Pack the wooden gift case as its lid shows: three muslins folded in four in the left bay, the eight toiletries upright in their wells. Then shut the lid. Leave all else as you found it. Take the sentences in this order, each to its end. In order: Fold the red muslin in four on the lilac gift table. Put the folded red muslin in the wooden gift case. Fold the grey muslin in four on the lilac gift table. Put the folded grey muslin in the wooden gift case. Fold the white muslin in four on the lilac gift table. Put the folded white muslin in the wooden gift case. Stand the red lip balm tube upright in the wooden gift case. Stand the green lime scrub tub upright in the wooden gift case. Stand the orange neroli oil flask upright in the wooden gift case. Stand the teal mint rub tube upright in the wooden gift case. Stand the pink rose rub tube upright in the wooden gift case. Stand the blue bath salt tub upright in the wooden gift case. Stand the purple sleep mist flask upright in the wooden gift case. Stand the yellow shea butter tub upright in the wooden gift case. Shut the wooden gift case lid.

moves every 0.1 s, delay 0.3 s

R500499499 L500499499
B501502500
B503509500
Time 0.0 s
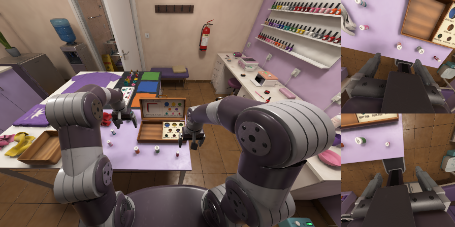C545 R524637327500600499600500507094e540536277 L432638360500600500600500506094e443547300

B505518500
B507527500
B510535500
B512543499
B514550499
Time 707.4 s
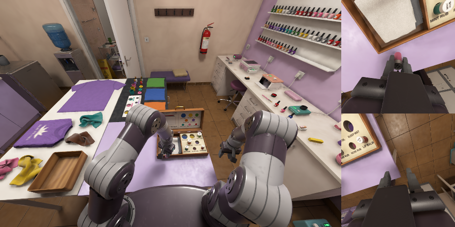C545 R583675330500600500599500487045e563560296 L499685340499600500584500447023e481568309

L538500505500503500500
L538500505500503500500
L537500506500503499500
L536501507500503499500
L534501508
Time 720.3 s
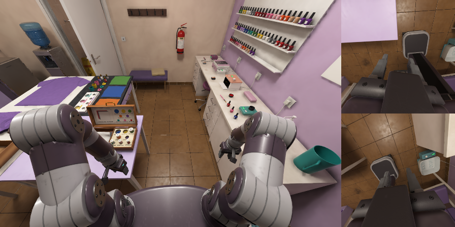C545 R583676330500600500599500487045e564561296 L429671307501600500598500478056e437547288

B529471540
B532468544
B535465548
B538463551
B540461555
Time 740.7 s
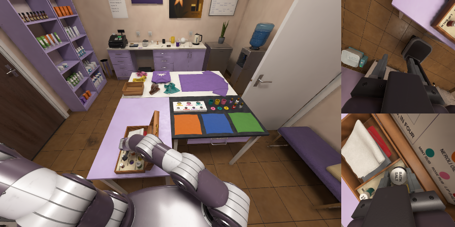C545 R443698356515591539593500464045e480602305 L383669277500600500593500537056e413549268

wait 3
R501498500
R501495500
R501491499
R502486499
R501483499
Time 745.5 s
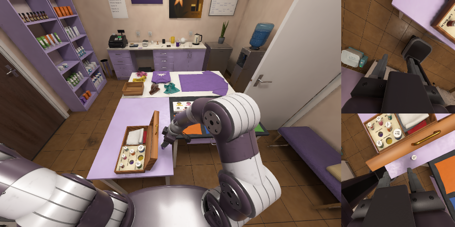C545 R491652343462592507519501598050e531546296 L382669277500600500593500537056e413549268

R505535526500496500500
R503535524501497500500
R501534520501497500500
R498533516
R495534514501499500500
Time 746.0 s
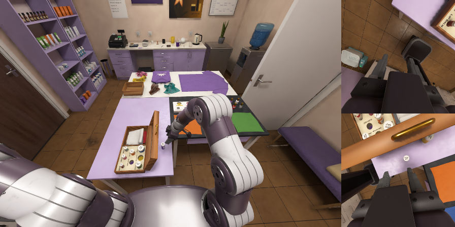C545 R493668356462593503512501599050e529560314 L382669277500600500593500537056e413549268

R492534511
R489533509
R489528507501500500500
R492520503
R495511501
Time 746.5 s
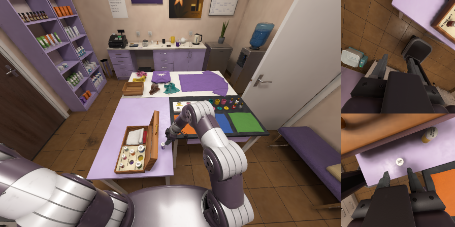C545 R489688364462593502509501600050e525577325 L382669277500600500593500537056e413549268

R498504499501500500500
hold
hold
hold
R499502500
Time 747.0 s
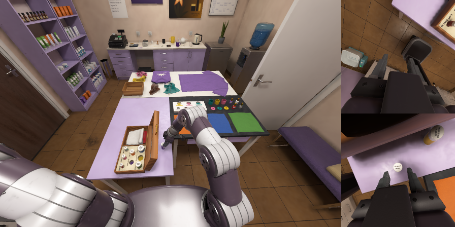C545 R487693365462593503508500600050e523582327 L382669277500600500593500537056e413549268

R498506499
R495512499
R493517499
R492518499
R492518499
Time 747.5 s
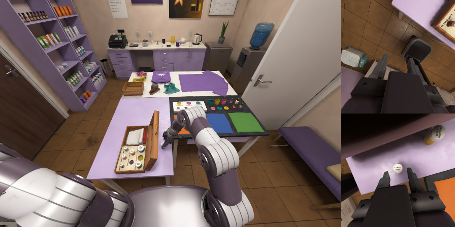C545 R486696365463593503508500600050e521585328 L382669277500600500593500537056e413549268

R494513499
R497508499
R499503499
hold
hold
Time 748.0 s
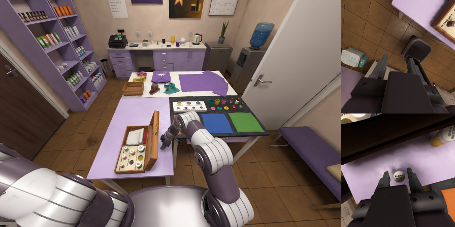C545 R482705364463593503508500600050e518593329 L382669277500600500593500537056e413549268

R501499499500501500495
hold
R501499499500500500495
hold
R501500499500500500495
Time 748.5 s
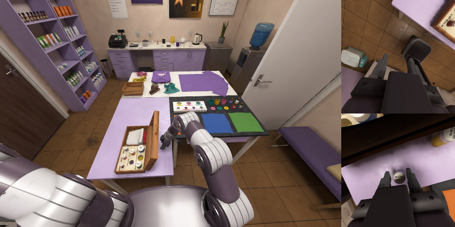C545 R481705364463593503509500600040e518593329 L382669277500600500593500537056e413549268

hold
R501499500500500500495
hold
R501499499501500500495
hold
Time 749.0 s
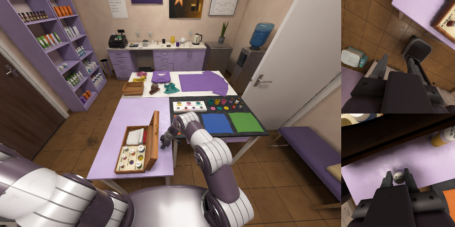C545 R481705365463593503509500600030e518593329 L382669277500600500593500537056e413549268

R501499499500500500495
hold
R501499499500500500504
hold
hold
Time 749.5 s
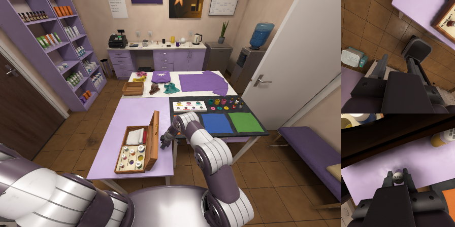C545 R481705364463593504509500600029e518593329 L382669277500600500593500537056e413549268

R503494499
R505488499
R509480498e506481500 Le501500500
R512473496500499501500
R512470495
R512468494499501500500
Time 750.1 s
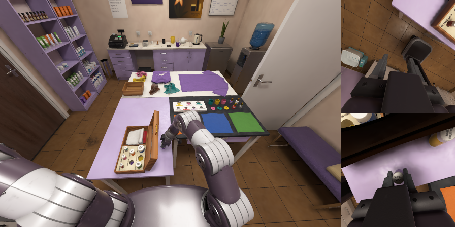C545 R484699364463593504509500600029e519588328 L382669277500600500593500537056e413550268

R511467492
R511468491
R511468490500501500500
R511467488
R509467487500501500500
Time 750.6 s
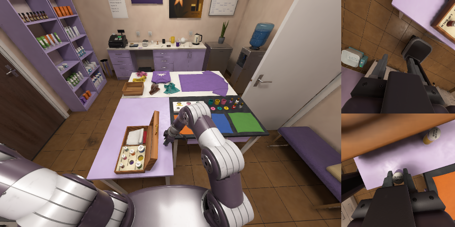C545 R490682361462593504510500599029e525573323 L382669277500600499593500537056e413550268

R507468486499501500500
R505468485499502500500
R503468485500503500500
R500466484500503500500
R498465481499504500500
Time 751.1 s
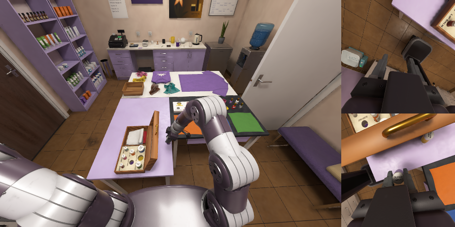C545 R494666354462593505513500599029e529558312 L382669277500600499593500537056e413550268

R497466480499504500500
R496467480500504500500
R494470481500505500500
R493475482499505500500
R491481483499506501500
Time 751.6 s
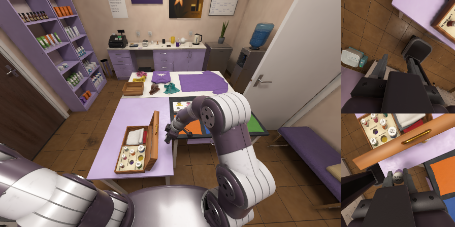C545 R492648345463593508520499598029e532545296 L382669277500600499593500537056e413550268

R487486484500508501500
R480490484500510500500
R473491484500510500500
R467492485499511501500
R465493486500511501500
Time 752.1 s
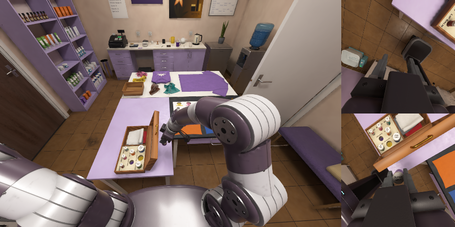C545 R484639335465593514536499593029e532540284 L382669277500600500593500537056e413550268

R465495489500511501500
R467498491500511501500
R469502494500509501500
R470506497500508501500
R471512498499507501500
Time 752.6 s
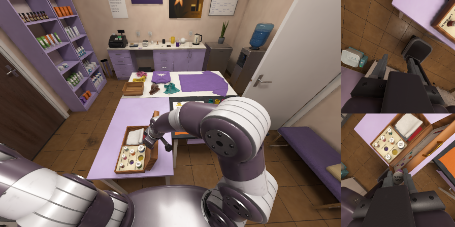C545 R467637329469593520553499584029e525539282 L382669277500600500593500537056e413550268

R471517498500507501500
R472522499500507501500
R474525499500507501500
R476527500500507501500
R477528500500507501500
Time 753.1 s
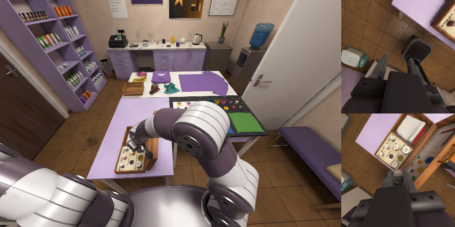C545 R451644327472593524565500576029e511546285 L382669277500600500593500537056e413550268

R480528501500507501500
R483527502500507501500
R485528504500506500500
R486529506500505500500
R488530508500505500500
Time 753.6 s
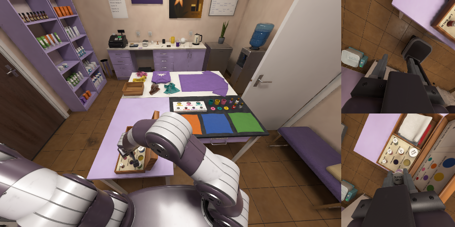C545 R437661328475593528575500566029e497558289 L382669277500600500593500537056e413550268

R489531508501505500500
R491532507501504501500
R494533505500504501500
R497532503
R498529502
